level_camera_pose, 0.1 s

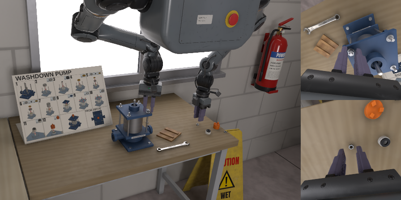R 315 743 1422, 0 100 0, 48 0 -88, 28. L 44 615 1223, 0 100 0, -100 0 6, 20. Base. Camera 1570, 4 42 91, 100 -9 0
R579686606500600500548500412028 L511654556500600500400500506020 B500500500

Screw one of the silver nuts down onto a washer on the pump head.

L511654556500600500400500506010
